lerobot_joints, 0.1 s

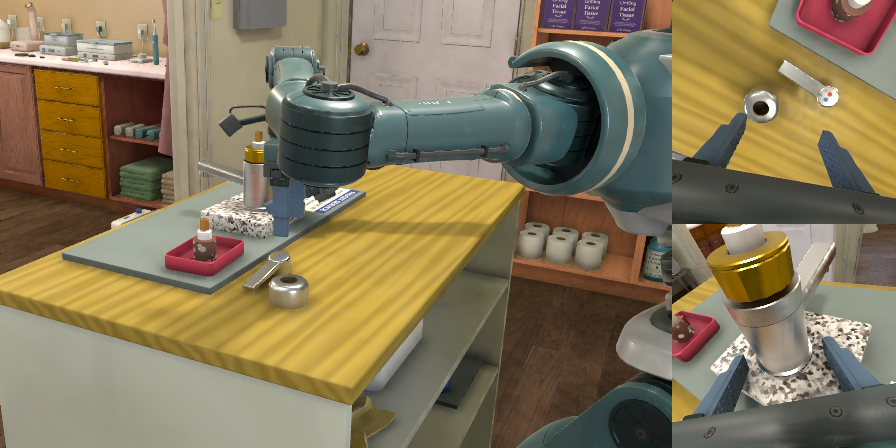R joints 83 -18 -118 38 -16 10 -61, 600 266 57, 40 80 -44, 89 -45 0, 81. L joints 102 87 -97 119 -87 94 -106, 350 394 114, 1 0 -100, 66 -75 1, 78. Torso joints 335. Base. Camera -461 952 442, 74 -59 -32, -61 -79 3
{"right_j1.pos": 83.3, "right_j2.pos": -17.6, "right_j3.pos": -117.8, "right_j4.pos": 38.1, "right_j5.pos": -16.2, "right_j6.pos": 9.9, "right_j7.pos": -60.6, "right_grip.pos": 74, "left_j1.pos": 102.4, "left_j2.pos": 86.8, "left_j3.pos": -96.8, "left_j4.pos": 119.0, "left_j5.pos": -87.0, "left_j6.pos": 94.2, "left_j7.pos": -106.3, "left_grip.pos": 71, "t1.pos": 335.0, "forward.pos": 0.0, "left.pos": 0.0, "turn_left.pos": 0.0}

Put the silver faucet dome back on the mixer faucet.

{"right_j1.pos": 82.6, "right_j2.pos": -18.7, "right_j3.pos": -119.4, "right_j4.pos": 36.2, "right_j5.pos": -16.2, "right_j6.pos": 11.2, "right_j7.pos": -60.0, "right_grip.pos": 74, "left_j1.pos": 99.5, "left_j2.pos": 92.1, "left_j3.pos": -98.3, "left_j4.pos": 122.3, "left_j5.pos": -89.6, "left_j6.pos": 91.2, "left_j7.pos": -119.1, "left_grip.pos": 71, "t1.pos": 334.3, "forward.pos": -0.1, "left.pos": 0.1, "turn_left.pos": 0.0}
